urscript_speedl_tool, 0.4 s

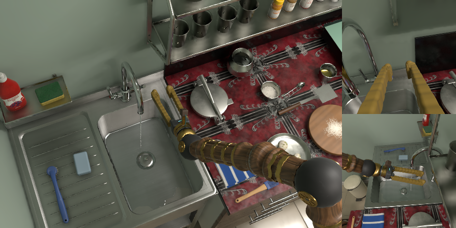R 63 1564 866, -32 36 88, 94 -1 35, 40. Camera 2584, 6 90 44, 100 -6 0

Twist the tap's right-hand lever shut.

speedl(in_tool([-0.084, -0.087, 0.144, 0.19, -0.06, -0.15]), a=5)
rq_move(183)
